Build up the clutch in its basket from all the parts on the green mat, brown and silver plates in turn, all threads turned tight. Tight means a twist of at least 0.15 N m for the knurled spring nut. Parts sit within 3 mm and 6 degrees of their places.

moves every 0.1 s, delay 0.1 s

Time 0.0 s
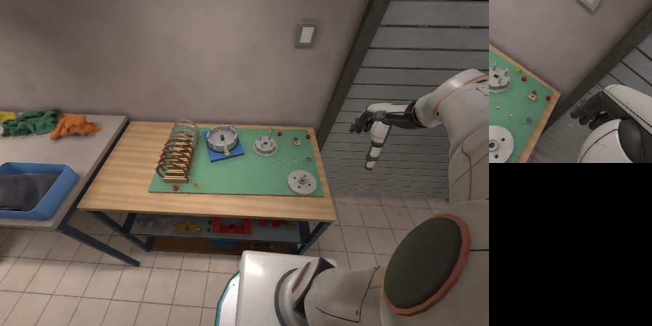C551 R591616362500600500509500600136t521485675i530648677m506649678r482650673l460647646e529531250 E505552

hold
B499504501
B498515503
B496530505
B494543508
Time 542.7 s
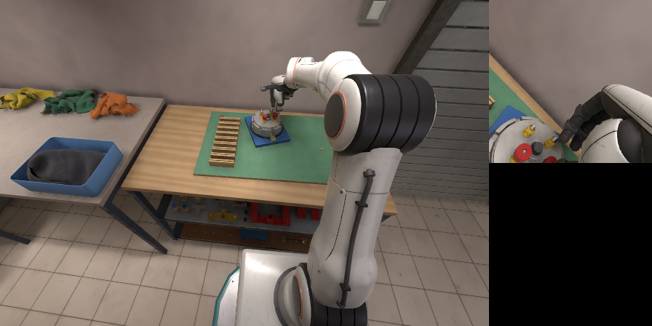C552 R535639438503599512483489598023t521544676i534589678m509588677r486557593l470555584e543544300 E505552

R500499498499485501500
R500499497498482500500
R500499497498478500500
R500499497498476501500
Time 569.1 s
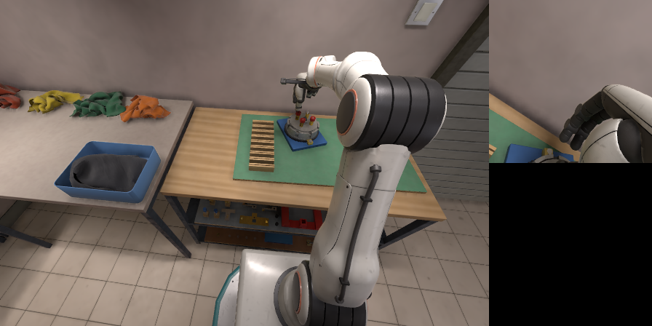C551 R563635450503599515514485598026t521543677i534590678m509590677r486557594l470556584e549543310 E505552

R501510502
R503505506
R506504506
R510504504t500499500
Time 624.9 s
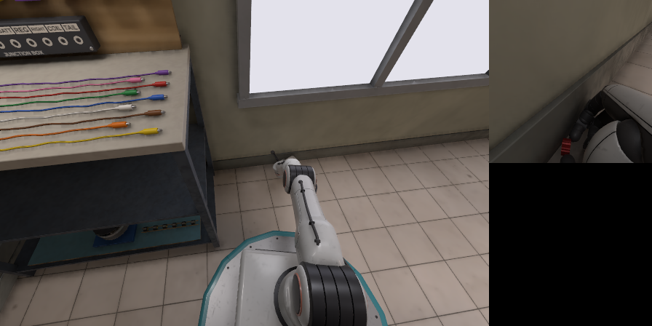C552 R564771461479586546589498545009t525544653i525587654m509561599r486557588l470557579e547642344 E505552

R499499502500500500500i500499501m500500496r500501496l500501497
R499499502t500503500m500500496r499501496l500501497
R499499502500500500500t500502500m500501497
Rt500501500m500502499r499502499
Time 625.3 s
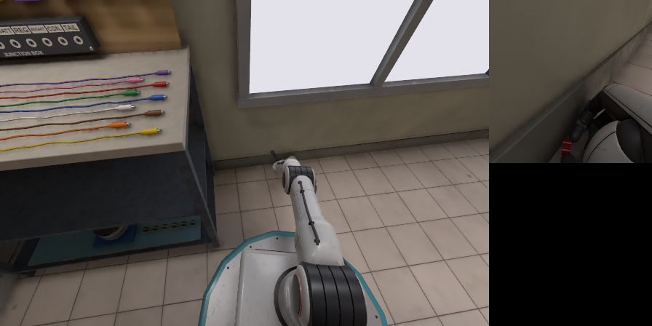C552 R564771461479586546590498544008t524544654i525586655m509561593r486557583l470558575e547642344 E505552

R499499502i500501500m500501502r500502501l500500502
Ri500501501m500500504r500501503l500499503
Rt501500501m500499505r500500504l501499504
Rt501501501m500500505r500499504l501499503
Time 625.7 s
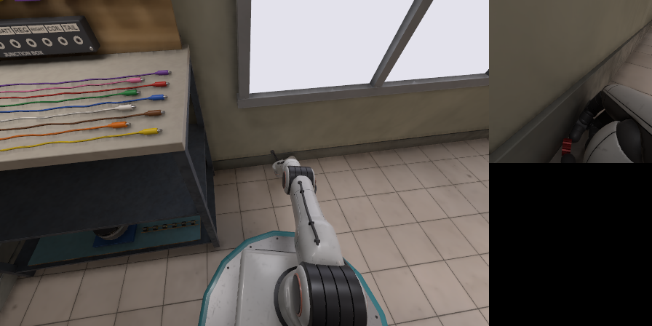C552 R564771462479586546590498544009t524544653i525587655m509562595r486559584l469558577e547642344 E505552

R499499502500500500500t501502500i500499500m500500501r500500501l501500501
R498499502500502500500m500501498r500500499l500500499
R498498502500502500500t501503500m500501497r500501497l500501498
R498498502500502500500i500499500m500500497l500501498
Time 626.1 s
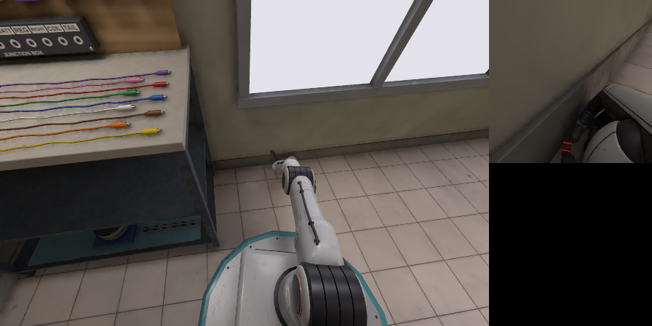C552 R564771463481586547591498541009t524544654i525587655m509562597r486558587l469557578e546643346 E505552

hold
hold
hold
R500498501
R500498500
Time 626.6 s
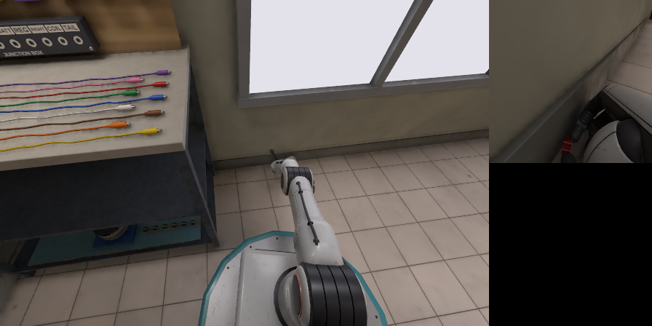C552 R564771464482586547592498539008t524545654i525587656m509562595r486559585l469558577e545643346 E505552

R500498498499499499500
R500498497
R501498496498500499500
R501498495i500498499m500500501
